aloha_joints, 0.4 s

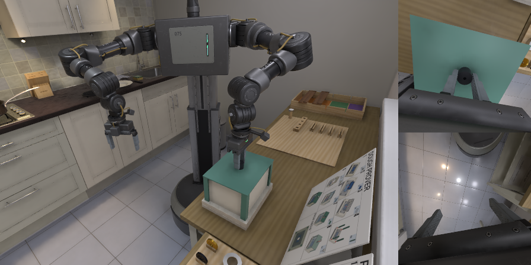R joints 81 36 -102 101 -74 -10 155, 491 -258 937, 0 0 -100, 0 100 0, 110. L joints 85 29 -111 88 -66 -4 31, 542 247 923, 0 0 -100, 89 -46 0, 31. Torso joints 859. Base. Camera 1212 241 1413, -86 -19 -47, -18 98 -6
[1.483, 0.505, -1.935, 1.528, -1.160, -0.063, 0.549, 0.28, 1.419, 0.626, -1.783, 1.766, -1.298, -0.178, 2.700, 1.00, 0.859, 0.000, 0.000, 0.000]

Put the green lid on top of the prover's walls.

[1.481, 0.504, -1.936, 1.524, -1.158, -0.063, 0.546, 0.45, 1.419, 0.625, -1.783, 1.765, -1.298, -0.177, 2.699, 1.00, 0.859, 0.000, 0.000, 0.000]
